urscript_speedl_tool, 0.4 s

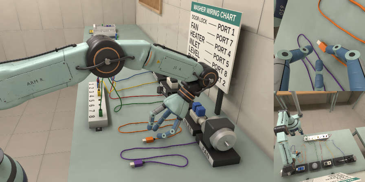R 64 486 665, -63 76 -18, 73 65 20, 32, tips 0 -24 147, 21 12 147, -21 12 146. Base. Camera 536, 0 45 90, 100 0 0

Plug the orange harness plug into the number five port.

speedl(in_tool([0.006, 0.013, 0.066, 0.07, 0.02, 0.04]), a=5)
rq_move(198)
set_thumb([0.000, 0.000, 0.000])
set_index([0.000, 0.000, 0.000])
set_middle([0.000, 0.000, 0.000])
set_base([0.000, 0.000, 0.000])
